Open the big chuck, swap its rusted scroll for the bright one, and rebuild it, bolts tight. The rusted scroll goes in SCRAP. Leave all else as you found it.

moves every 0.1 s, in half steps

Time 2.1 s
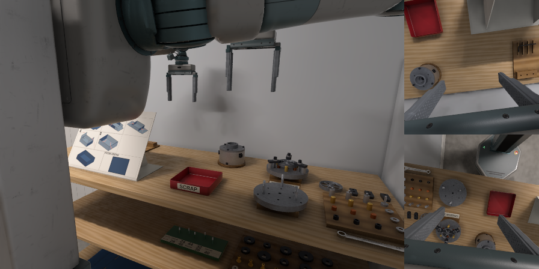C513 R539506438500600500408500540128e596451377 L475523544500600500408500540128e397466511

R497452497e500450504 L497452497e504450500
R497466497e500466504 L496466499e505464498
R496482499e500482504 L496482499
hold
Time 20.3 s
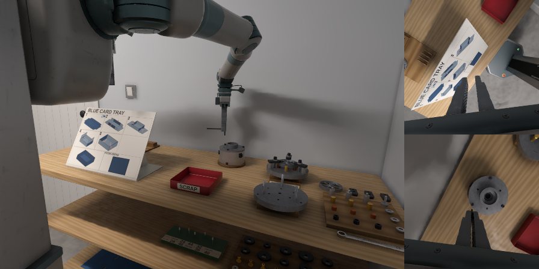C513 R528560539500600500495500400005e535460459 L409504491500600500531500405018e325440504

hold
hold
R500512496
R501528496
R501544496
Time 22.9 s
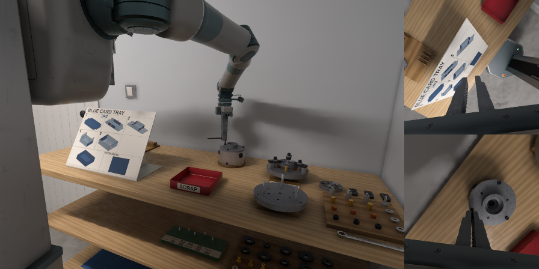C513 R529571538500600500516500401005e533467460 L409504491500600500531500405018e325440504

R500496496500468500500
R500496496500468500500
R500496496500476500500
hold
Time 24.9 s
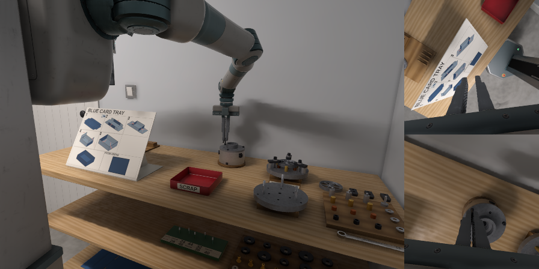C513 R531571537500600500599500487005e536470457 L409503491500600500531500405018e325440504

R503496497500390500500
R503496497500392500500
R504496500500392500500
R504496501500392500500
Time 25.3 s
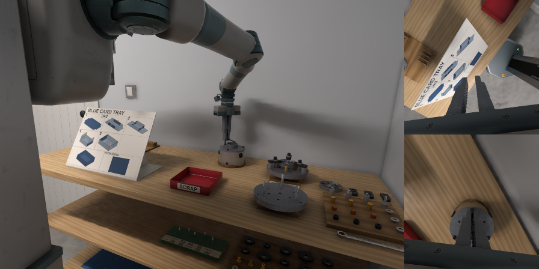C513 R532571537500600500587500549005e537472457 L409503491500600500531500405018e325440504

R502496501500390500500e485512511
R501496503500390500500
R501496503500392500500
R500496504500392500500
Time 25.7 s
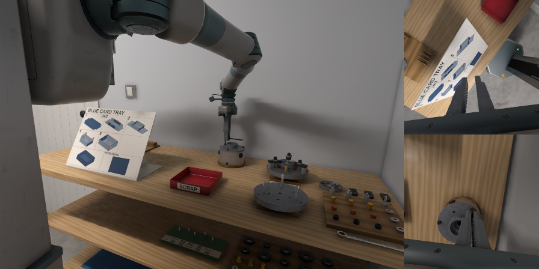C513 R532571538500600500547500588005e536473457 L409503491500600500531500405018e325440504

R499496504500392500500
R499496504500392500500
R497496503500398500500
R497496501500432500500
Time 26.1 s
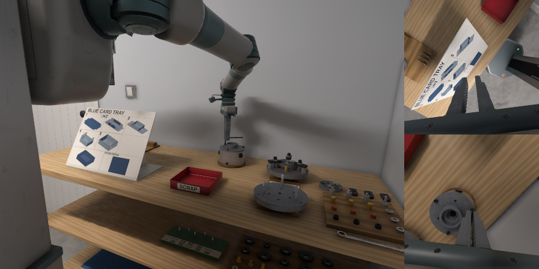C513 R533571539500600499479501598005e534474458 L409503491500600500531500405018e325440504

R498496499500470500500
R499496497500496500500
hold
hold
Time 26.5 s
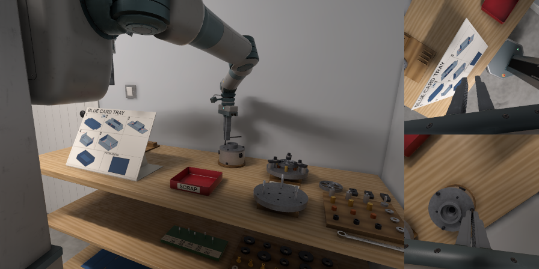C513 R533571539500600499466501594005e534475458 L409503491500600500531500405018e325440504

hold
R499490497
R497482497502508501500
R498470493502544501500
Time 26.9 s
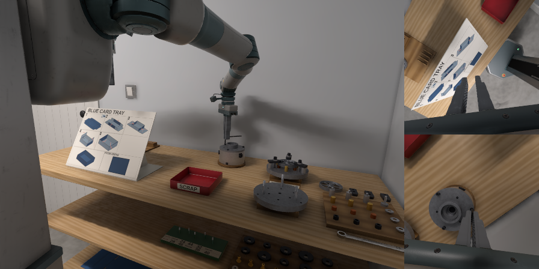C513 R532570539500600500469500595005e534474458 L409504491500600500531500405018e325440504

R498464489500586500500
R497464480500614500500e512468496
R495470473500624500500
R495474468500626500500
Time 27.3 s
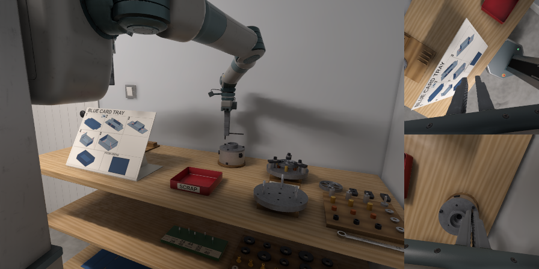C513 R532564536500600500532500595005e538468456 L409503491500600500531500405018e325440504

R495480464499626502500
R493484461499628502500
R494488459499630502500
R494490459500632500500
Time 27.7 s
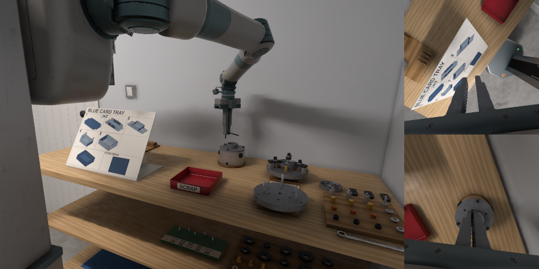C513 R531562530499600500588500547005e544464452 L409503491500600500531500405018e325440504

R495492457500632500500e520476482 Le502502501
R492494459500632500500e517476483
R493496457500632500500e514474486
R492500459499632502500
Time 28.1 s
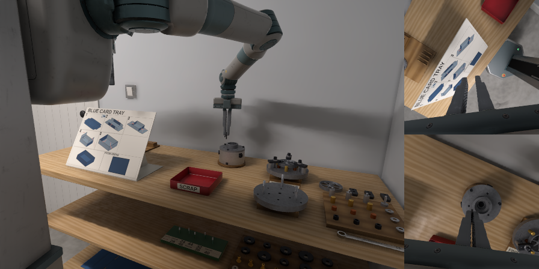C513 R530561524500600501596500472005e548459447 L409504491500600500531500405018e325440504

R495502457499632502500
R494504459499632502500
R493510461498632499500
R494518466498630499500
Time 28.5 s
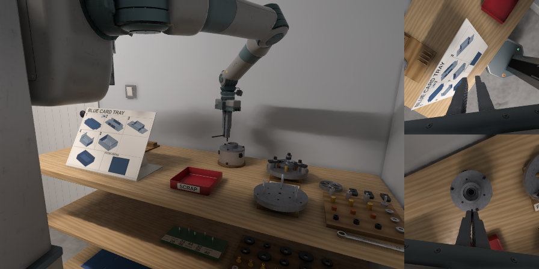C513 R530563518500600501557501418005e551456444 L409503491500600500531500405018e325440504

R495524473498618499500e507520494
R496528481500598500500
R498528489500564500500
R500526496
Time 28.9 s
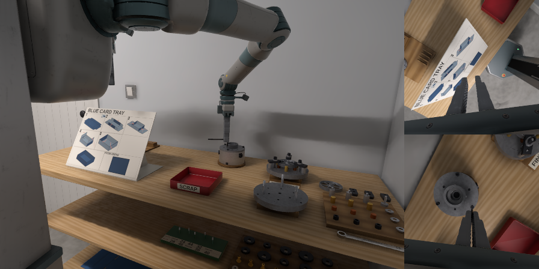C513 R529568514500600500498500400005e552458443 L409504491500600500531500405018e325439504

R499514497
hold
R496498499500502500500
hold
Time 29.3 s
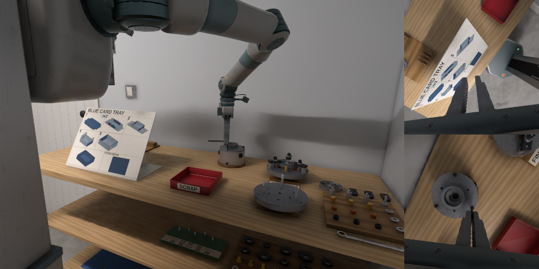C513 R529570514500600500496500400005e552459443 L409504491500600500531500405018e325439504

hold
R499498497
R501498498
R503500497
R503504497
R501508496
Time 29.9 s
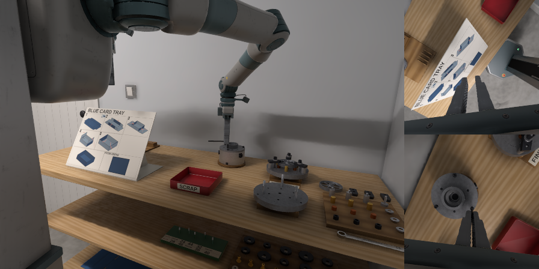C513 R530570514500600500495500400005e552460443 L409503491500600500531500405018e325439504

R499508497502496501500
R498504499502492501500
R498500499500488500500
R496500499500484500500
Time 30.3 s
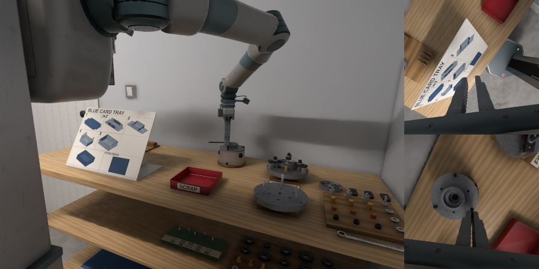C513 R530571514500600500499500400005e552461443 L409503491500600500531500405018e325439504

R495498496500484500500
R495498496502484501500
R498498495502484501500
R498498495500484500500
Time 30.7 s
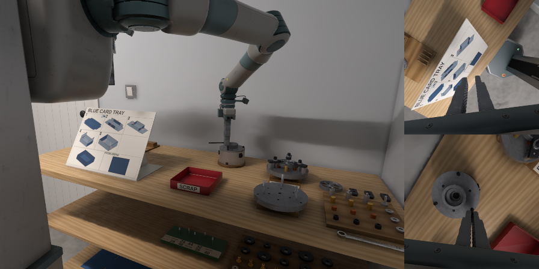C513 R530571514500600500508500400005e552461443 L409503491500600500531500405018e325439504

R500498496500480500500
R500498496500474500500
R500498496500468500500
R498498495500466500500
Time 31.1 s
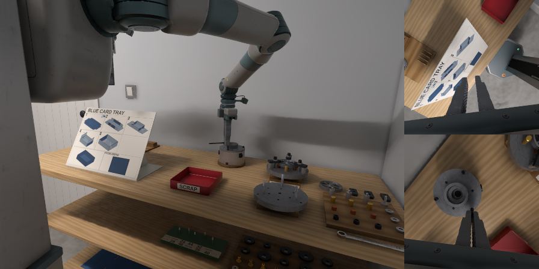C513 R530571514500600500520500402005e553461442 L409503491500600500531500405018e325439504

R497498497500472500500
R497498497500482500500
hold
hold
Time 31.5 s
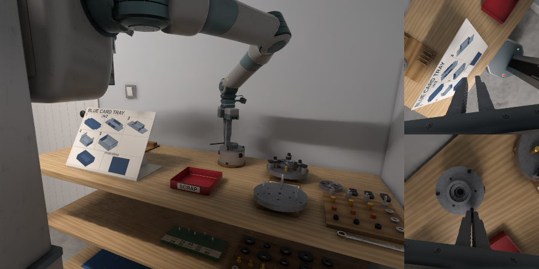C513 R530571514500600500535500406005e553461442 L409503491500600500531500405018e325439504

hold
R498498495499464502500
R498498493499430502500
R501498492500402500500
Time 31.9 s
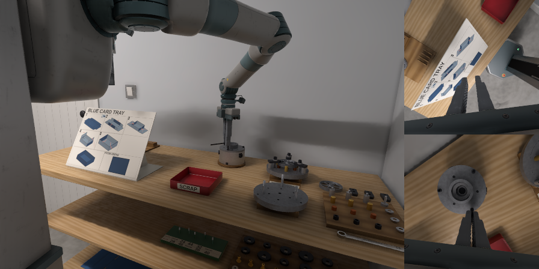C513 R530571513500600500550500413005e553462442 L409503491500600500531500405018e325439504

R501498492500394500500e501506498
R503498493500390500500e500508500
R502496494500390500500e500508500
R502496494500392500500
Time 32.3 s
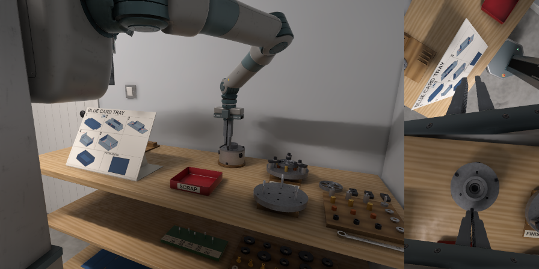C513 R531571513500600500591500459005e554462440 L409504491500600500531500405018e325440504

R503496497500392500500
R503496497500392500500
R503496499500390500500e497508503
R503496499500390500500
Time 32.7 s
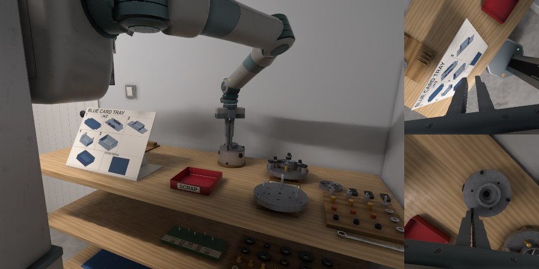C513 R532571513500600500598500522005e555464439 L409503491500600500531500405018e325440504

R504496501500392500500
R502496501500392500500
R501496503500392500500
R501496503500392500500e491506512
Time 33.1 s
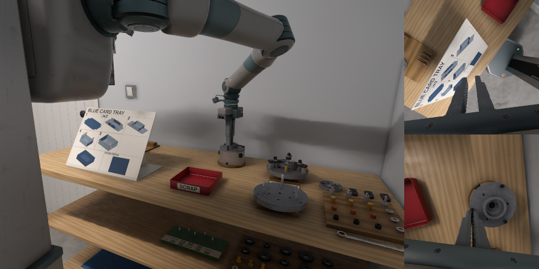C513 R533571513500600500565500576005e555465439 L409504491500600500531500405018e325439504

R500496504500392500500
R500496504500390500500
R499496504500398500500
R497496501500432500500
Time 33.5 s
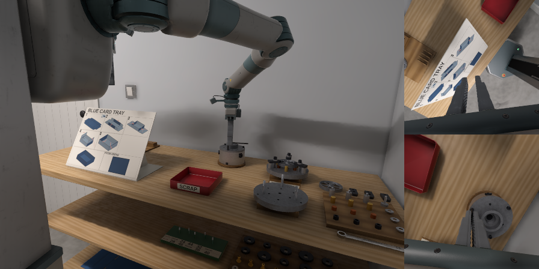C513 R534571514500600500508500600005e555465440 L409504491500600500531500405018e325439504

R498496499500472500500
hold
hold
hold
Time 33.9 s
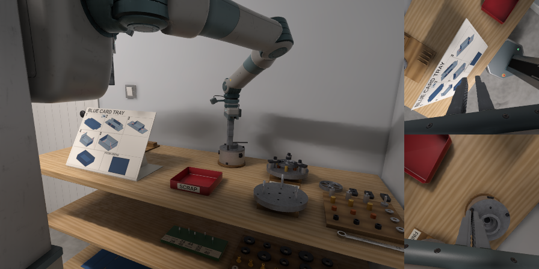C513 R534571514500600500495500600005e554466440 L409503491500600500531500405018e325439504

hold
R497490497
R498482499500508500500
R500470500500548500500
R505464504500592500500
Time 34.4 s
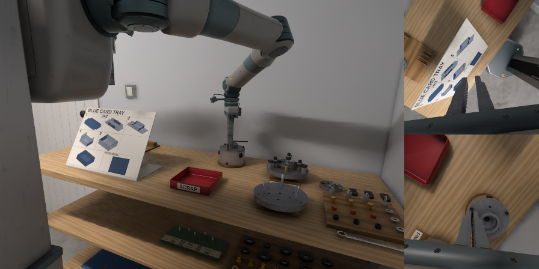C513 R534569515500600500503500600005e555465440 L409503491500600500531500405018e325439504

R512464509500626500500e492480510 Le502502501
R518470513500638500500e491484512
R523476517500642500500e487488517
R526480521500642500500e487492518
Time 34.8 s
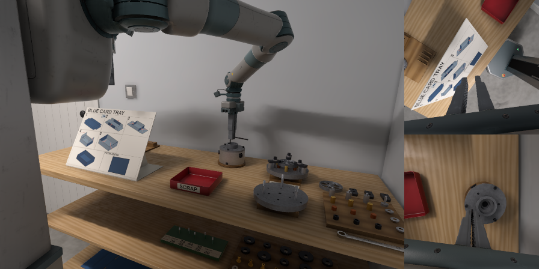C513 R536564516500600500563500577005e554461440 L409504491500600500531500405018e325440504

R530484522500642500500
R530490522500642500500
R529492524501642498500
R529496524501642498500
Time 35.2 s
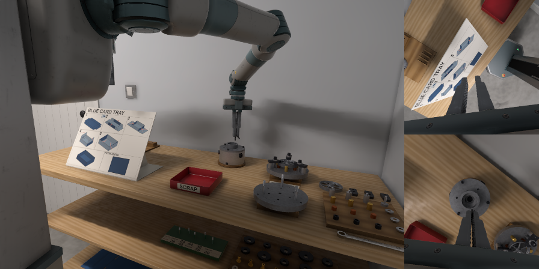C513 R542562521499600500600501494005e552460443 L409503491500600500531500405018e325440504

R528500521501644498500
R528502521500644500500e476510525
R528508521500644500500e471512530
R527512519502640501500e473516531
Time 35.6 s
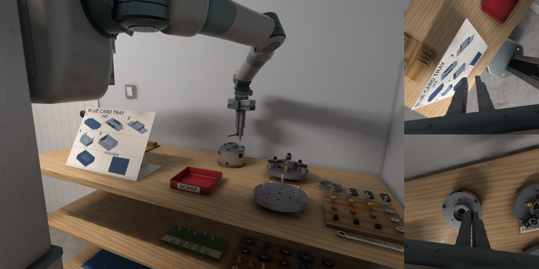C513 R547563525499600500562500421005e549461446 L409503491500600500531500405018e325439504

R518522513501626498500e473520526 L499500497
R512526507501608498500e477520521
R505528504501570498500
R502522501
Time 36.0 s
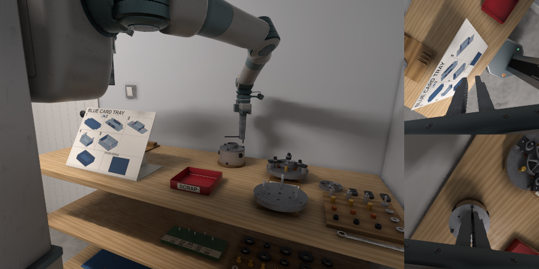C513 R550567527500600500501500400005e546464449 L409504491500600500531500405018e325439504

R499514497
R497506497500502500500
hold
hold
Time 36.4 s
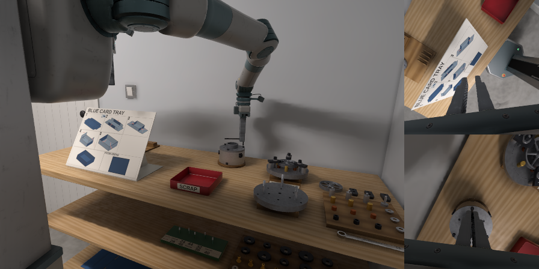C513 R550570528500600500496500400005e546465450 L409504491500600500531500405018e325439504

hold
R500496496
R501498496
R501500496
R500502496
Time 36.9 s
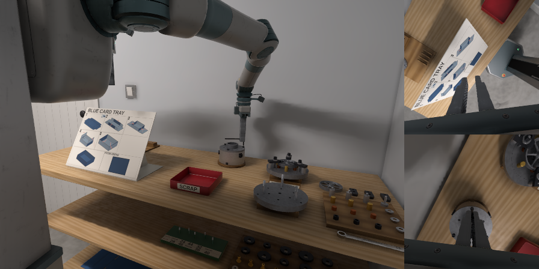C513 R550570527500600500496500400005e546465449 L409504491500600500531500405018e325439504

R499504497500502500500
R499504497500500500500
R498504499500496500500
R498500499500490500500
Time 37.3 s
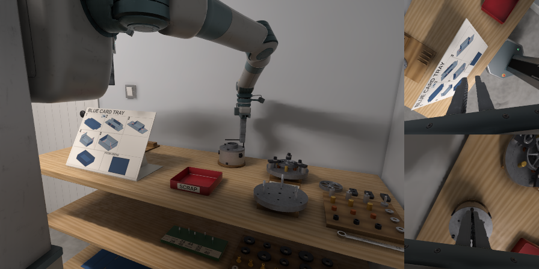C513 R550571528500600500497500400005e545466450 L409504491500600500531500405018e325439504

R497498497500486500500
R495498496500484500500
R496498494502484501500
R496498494500484500500
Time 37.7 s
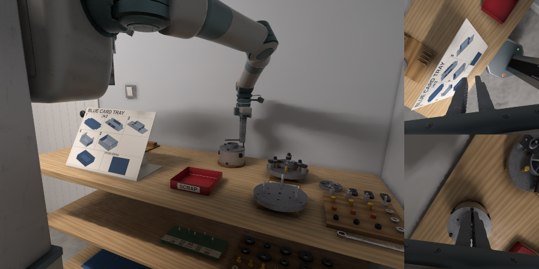C513 R550571527500600500506500400005e546466450 L409504491500600500531500405018e325439504

R498498493500484500500
R500498494500482500500
R500498496500476500500
R500498496500472500500
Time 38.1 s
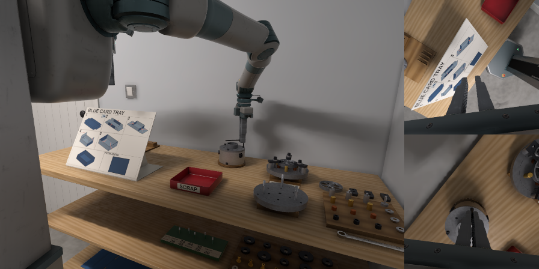C513 R550571527500600501518500402005e546466449 L409504491500600500531500405018e325439504

R500498496500468500500
R498498495500468500500
R498498495500476500500
hold
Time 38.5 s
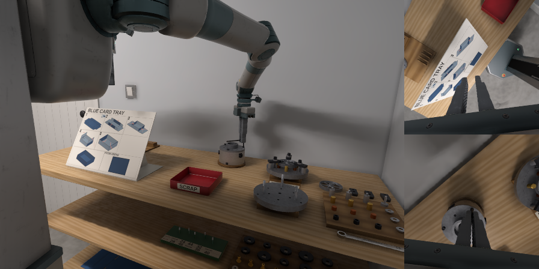C513 R551571527500600501534501406005e547467448 L409504491500600500531500405018e325439504

hold
hold
R498498495500464500500
R498498493500428500500
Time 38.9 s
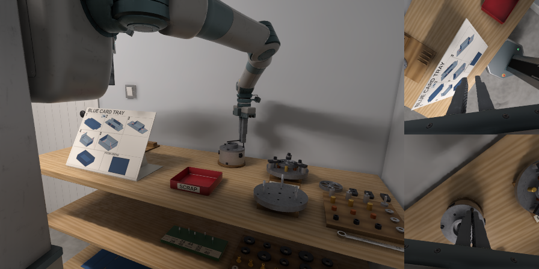C513 R551571527500600501544500410005e547467448 L409504491500600500531500405018e325439504

R501498492500402500500
R501498492499394502500
R503498493497392501500
R502498494498392499500
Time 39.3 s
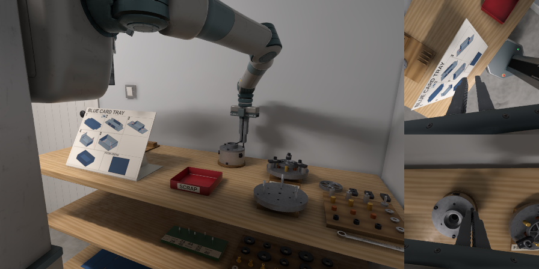C513 R551571526500600500588500452005e548468447 L409504491500600500531500405018e325439504

R504498495500392500500
R504498495500392500500
R503498497500392500500e493512508
R505498498500392500500
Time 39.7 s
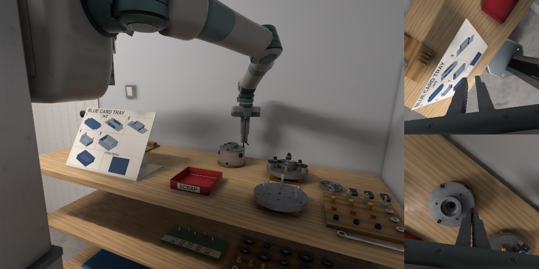C513 R552571526500600500599500514005e549470446 L409504491500600500531500405018e325439504

R504496500500392500500
R504496500500390500500
R504496501500390500500
R504496501500392500500
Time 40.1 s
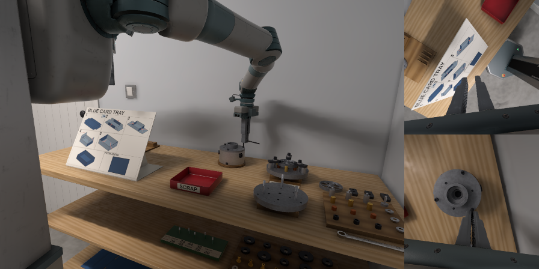C513 R554571526500600500571500571005e549471446 L409504491500600500531500405018e325439504

R501496503500392500500
R500498504500392500500
R500498504500392500500
R500496504500398500500e481506516
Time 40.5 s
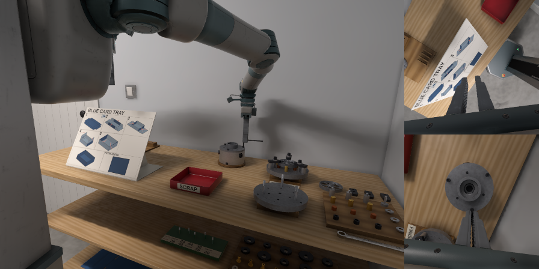C513 R554571527499600499515501599005e547473447 L409503491500600500531500405018e325439504

R499496502501432498500
R498496499501472498500
hold
hold
